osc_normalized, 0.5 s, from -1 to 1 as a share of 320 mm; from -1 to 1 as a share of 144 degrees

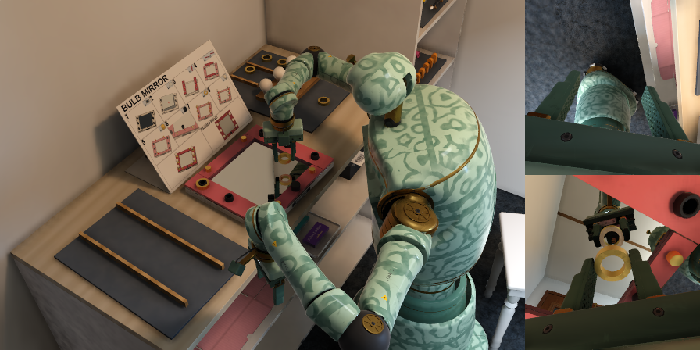R 412 -208 857, -2 0 -100, -100 -9 2, 38. L 425 314 930, 1 0 -100, 49 -87 1, 72. Base. Camera 335 1131 2029, 8 -73 -68, -100 -6 -5

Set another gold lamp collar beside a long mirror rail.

[0.116, 0.386, 0.005, 0.000, 0.000, 0.000, 0.48, 0.000, 0.000, 0.000, 0.000, 0.000, 0.000, -0.31, 0.000, 0.000, 0.000]
